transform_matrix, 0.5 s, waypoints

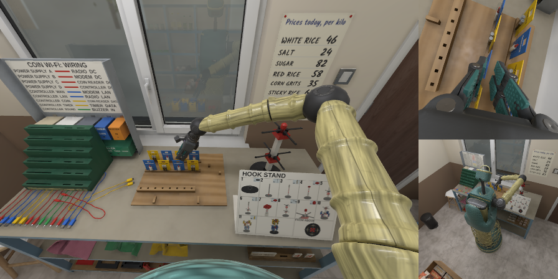R 750 168 150, 3 48 -88, 100 1 4, 18. Base. Camera 136 1 771, 78 1 -63, 1 -100 0
matrix: -0.023 0.999 0.031 0.750 0.878 0.006 0.479 0.168 0.479 0.038 -0.877 0.150; gripper: 0.018
base: 0.000 0.000 0.000

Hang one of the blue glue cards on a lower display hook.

matrix: -0.028 0.999 0.026 0.750 0.881 0.013 0.473 0.175 0.472 0.036 -0.881 0.119
base: 0.000 0.000 -0.001
